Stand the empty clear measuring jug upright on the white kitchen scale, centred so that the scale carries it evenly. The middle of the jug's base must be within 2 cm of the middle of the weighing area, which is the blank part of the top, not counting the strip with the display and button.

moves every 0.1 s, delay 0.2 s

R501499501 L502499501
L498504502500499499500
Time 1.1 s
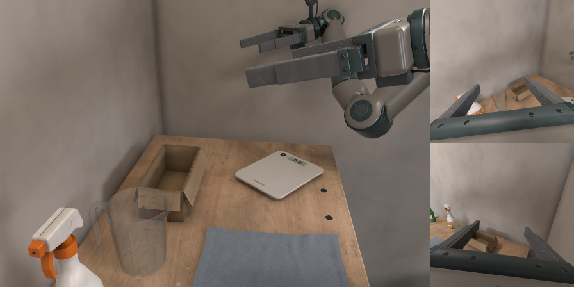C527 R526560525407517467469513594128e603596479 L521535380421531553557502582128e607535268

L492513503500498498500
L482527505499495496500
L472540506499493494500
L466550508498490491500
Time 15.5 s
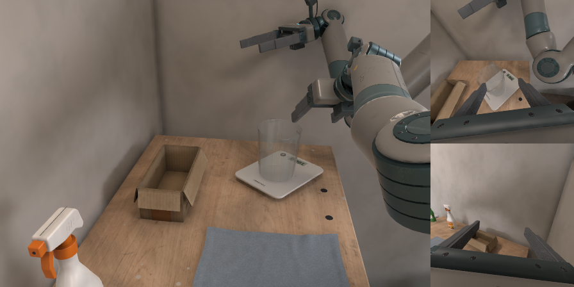C527 R526560526407517467469513594128e603596479 L561590462486567573599507513090e556547330

hold
hold
hold
hold
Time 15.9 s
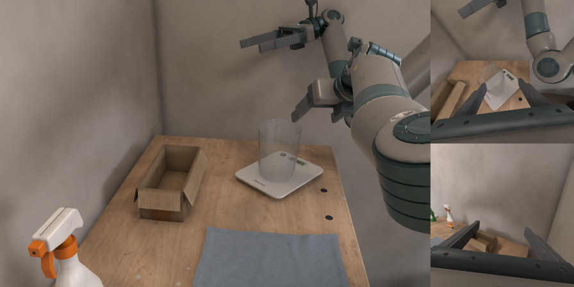C527 R526560526407517467469513594128e603596479 L561590462486567573599507513090e556547330

hold
hold
hold
hold
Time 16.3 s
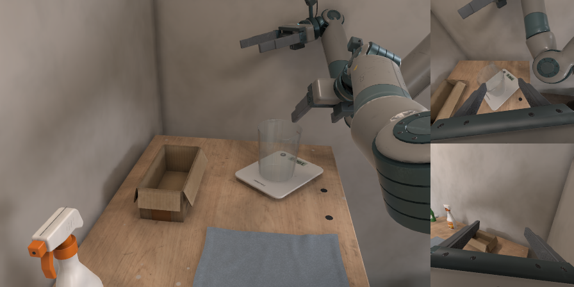C527 R526560526407517467469513594128e603596479 L561590462486567573599507513090e556547330

done
